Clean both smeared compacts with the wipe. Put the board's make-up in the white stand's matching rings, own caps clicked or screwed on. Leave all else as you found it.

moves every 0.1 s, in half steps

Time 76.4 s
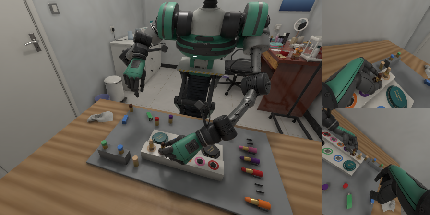C536 R474581389500600500469500405018t515524624i515570625m506543575r490540566l479539559e448572481 L500610338440565546563502578009t516471624i516438626m506455563r490457556l478458551e602577396

Lt499505500m500502505r501503504
Lt499502500m500501508r500500505l501502506
Li500499500r500501503l500501504
L500490500m500500504l500500503
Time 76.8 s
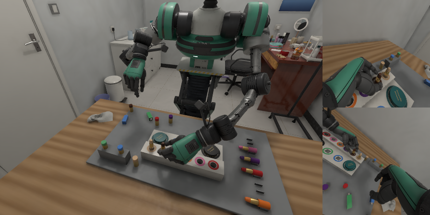C536 R474581389500600500469500405018t515524624i515570625m506543575r490540566l479539559e448572481 L500610338440565546563502578015t515474624i515432626m506457571r490459561l478460556e602577396

L500472500497500497500m500500502r500500502l500500502
L501452501492498488500m500500502r500500502
L504436502487496477500m500500502r500500502
L511434503486494469500r500500502l501500501
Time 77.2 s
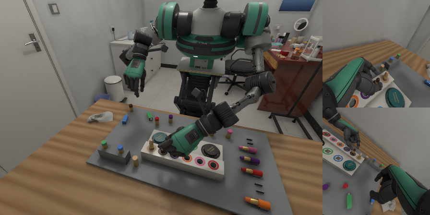C536 R474581389500600500469500405018t515524624i515570625m506543575r490540566l479539559e448572481 L500600338446574541561501579014t515474624i516432626m507457573r490460564l478460558e605574393

L521442503483494466500m500499501r500500502e526464469
L534460505482492465500r500500502e530468473
L545476503482492465500l500501501
L558492502483492466500
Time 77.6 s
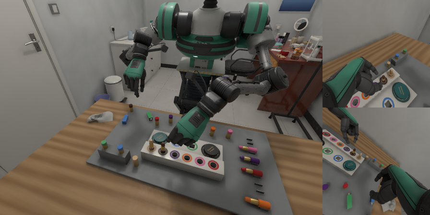C536 R474581389500600500469500405018t515524624i515570625m506543575r490540566l479539559e448572481 L508594338464589528556497583015t515474624i516432626m507456574r490460566l479461559e611568388

L568504501483494466500
L575514503484494464500
L576518504484494464500
L578520503484494464500
